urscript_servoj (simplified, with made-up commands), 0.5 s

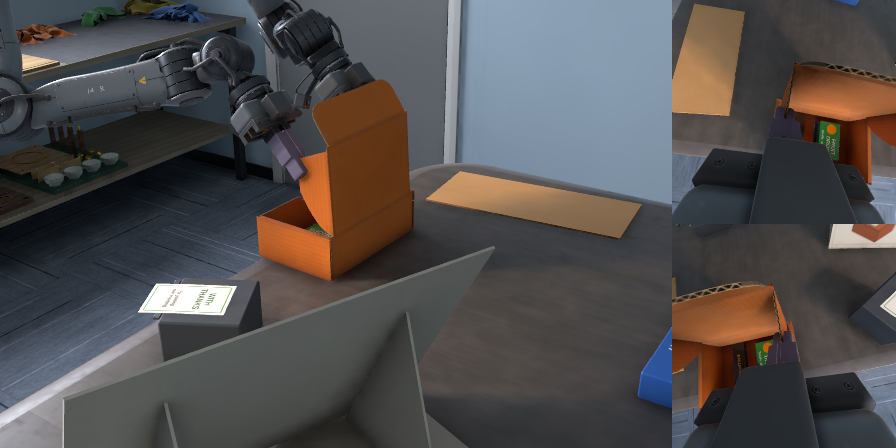R joints 22 16 -41 99 15 -73 32, 608 -106 170, 70 -3 -71, -5 -100 -1, 2. L joints 24 18 -43 99 6 -73 41, 610 99 171, 70 2 -72, 3 -100 0, 2. Torso joints 452. Base. Camera 1396 -996 631, -57 70 -42, 78 62 -3
right: servoj([0.3876, 0.2841, -0.7236, 1.7298, 0.2538, -1.2666, 0.5670])
right: rq_move(250)
left: servoj([0.4271, 0.3138, -0.7480, 1.7234, 0.1033, -1.2742, 0.7229])
left: rq_move(249)
set_torso([0.452])
set_base([0.000, 0.000, 0.0000])

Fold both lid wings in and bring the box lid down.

right: servoj([0.4514, 0.4754, -1.2208, 1.7202, 0.8036, -0.9232, 0.5828])
right: rq_move(253)
left: servoj([0.5850, 0.5096, -1.3876, 1.7117, 0.7979, -0.9913, 0.7165])
left: rq_move(253)
